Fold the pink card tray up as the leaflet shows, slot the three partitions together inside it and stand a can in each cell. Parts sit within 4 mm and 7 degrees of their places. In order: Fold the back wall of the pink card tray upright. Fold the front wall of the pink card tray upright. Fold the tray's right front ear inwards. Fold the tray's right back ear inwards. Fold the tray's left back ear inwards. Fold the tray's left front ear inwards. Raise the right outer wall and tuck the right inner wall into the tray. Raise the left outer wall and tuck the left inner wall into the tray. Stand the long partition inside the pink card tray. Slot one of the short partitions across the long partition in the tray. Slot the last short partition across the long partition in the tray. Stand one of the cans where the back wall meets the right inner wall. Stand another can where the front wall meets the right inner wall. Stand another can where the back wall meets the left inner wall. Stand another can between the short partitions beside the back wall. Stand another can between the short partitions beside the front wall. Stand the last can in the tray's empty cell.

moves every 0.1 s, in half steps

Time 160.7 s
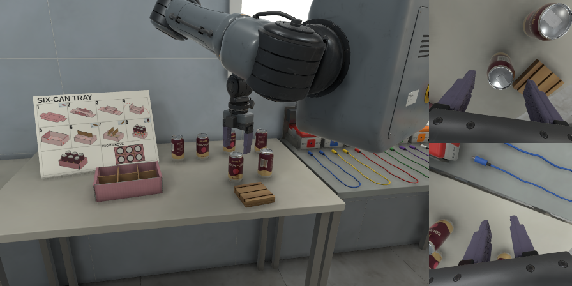C521 R590593522500600500565500424032e658499524 L519598485500600500572500431078e475493437

L494556496
L498550500
L500538500
L500522500500500500466
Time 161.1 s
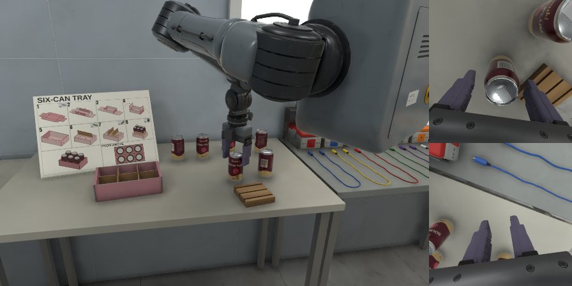C521 R590593522500600500565500424032e658499524 L518608485500600500572500431078e476499438

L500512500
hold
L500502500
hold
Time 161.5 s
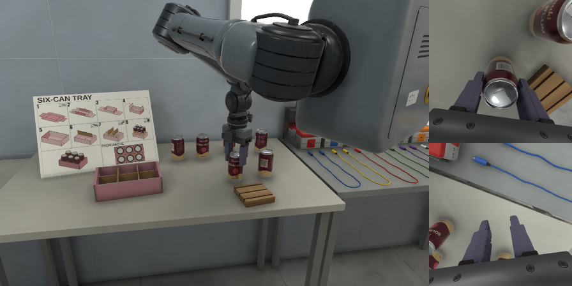C521 R590593522500600500565500424032e658499524 L518609485500600500572500431052e476500439

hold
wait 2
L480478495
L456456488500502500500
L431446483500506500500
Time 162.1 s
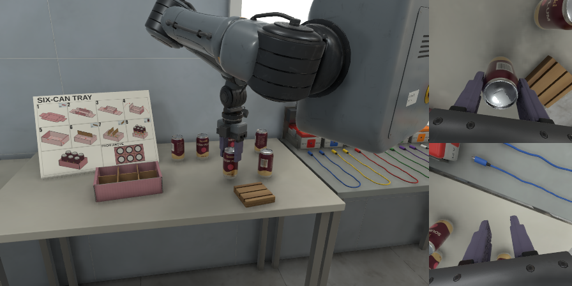C521 R590593522500600500565500424032e658499524 L512603483500600500571500430052e472497436

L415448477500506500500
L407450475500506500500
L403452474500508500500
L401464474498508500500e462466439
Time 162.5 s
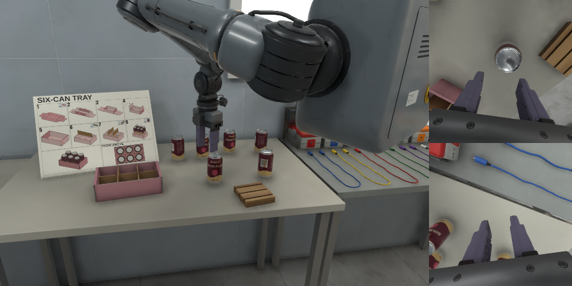C521 R590593522500600500565500424032e658499524 L494593479500600501568500427053e461488422

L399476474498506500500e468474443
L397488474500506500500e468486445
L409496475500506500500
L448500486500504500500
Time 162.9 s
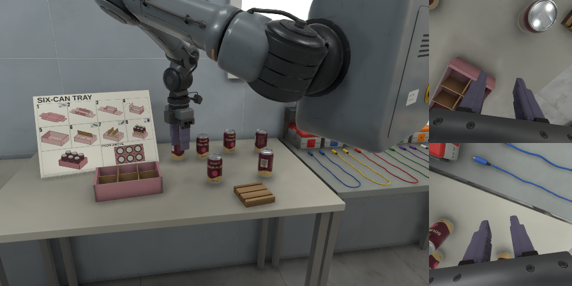C521 R590593522500600500565500424032e658499524 L470590472500600500564500423044e454484410

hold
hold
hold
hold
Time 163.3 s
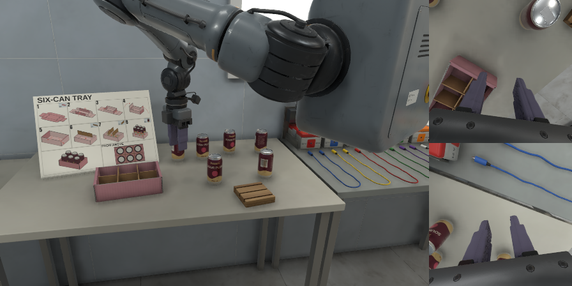C521 R590593522500600500565500424032e658499524 L470590473500600500564500423044e454484409

L522504505500506500534
L548508512500512500500
L569512519500518500500
L581512523500520500500
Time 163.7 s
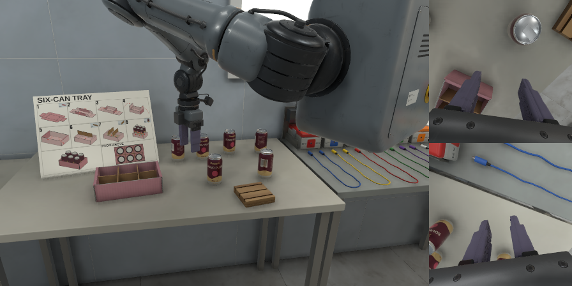C521 R590593522500600500565500424032e658499524 L481592476500600500555500417067e457485414

L585514523500520500500
L581514521500520500500
L567510516500518500500
L548508512500514500500
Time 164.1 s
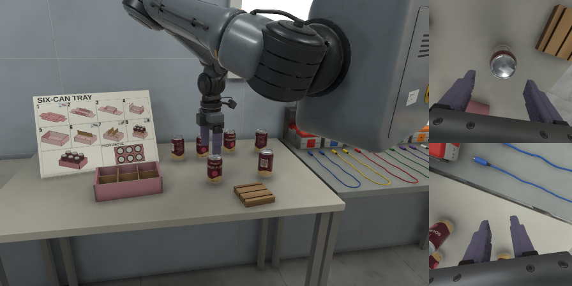C521 R590593522500600500565500424032e658499524 L498594480500600500543500410078e464487424

L526504507
hold
hold
hold
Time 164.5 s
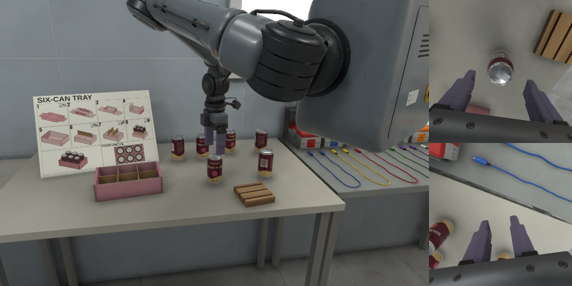C521 R590593522500600500565500424032e658499524 L500595480500600500541500409078e465487426

L500526500
L500550500
L502556500
L500550500
